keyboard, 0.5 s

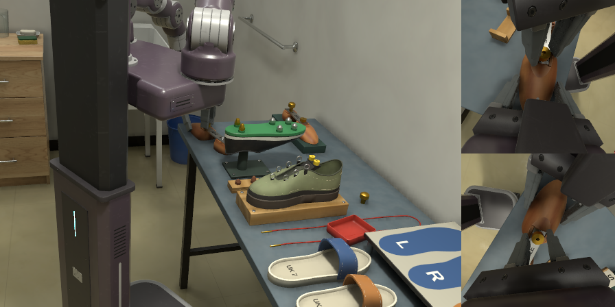R -15 703 1645, 0 100 1, 40 -1 92, 35. L -45 740 1691, 37 71 -60, -85 0 -52, 73. Base. Camera 1563, 4 44 89, 100 -10 0

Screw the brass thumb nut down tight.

R> q64 l1
